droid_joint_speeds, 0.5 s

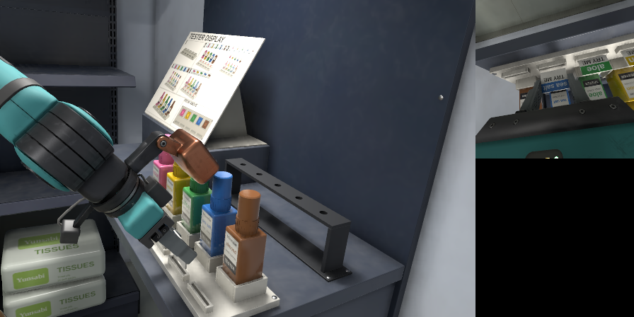R joints 29 -2 120 48 45 -81, 664 -197 857, 62 26 -74, -39 92 0, 49. Camera 650 -708 1165, 17 94 -31, 99 -15 9

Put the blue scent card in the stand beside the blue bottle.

[0.00, 0.01, 0.03, 0.03, -0.02, -0.04, 0.65]
